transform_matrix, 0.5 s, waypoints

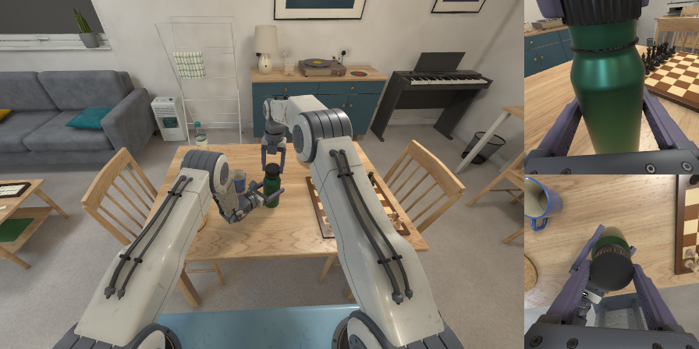R 853 -73 235, 0 0 -100, -28 -96 0, 57. L 866 -84 127, 69 -69 -21, -71 -71 0, 69. Camera 244 -4 763, 74 -3 -67, -5 -100 0
right matrix: 0.961 -0.278 -0.001 0.853 -0.278 -0.961 0.000 -0.073 -0.001 0.000 -1.000 0.235; gripper: 0.057
left matrix: 0.149 -0.705 0.693 0.866 -0.145 -0.709 -0.690 -0.084 0.978 0.002 -0.208 0.127; gripper: 0.069

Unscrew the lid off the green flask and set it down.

right matrix: 0.961 -0.278 -0.003 0.785 -0.278 -0.961 0.000 -0.117 -0.002 0.001 -1.000 0.256; gripper: 0.047
left matrix: 0.201 -0.704 0.681 0.882 -0.098 -0.706 -0.701 -0.059 0.975 0.074 -0.210 0.135; gripper: 0.059
